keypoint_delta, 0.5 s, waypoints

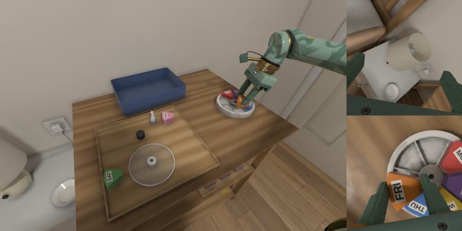R 272 345 471, -30 95 -1, -2 1 100, 45. L -527 56 -40, -55 66 51, 30 -42 86, 110. Base. Head -25 43. Camera 1222, 0 68 73, 100 0 0

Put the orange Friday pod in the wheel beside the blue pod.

R499512497501500508502499499 L500500500 B500500500 E503500
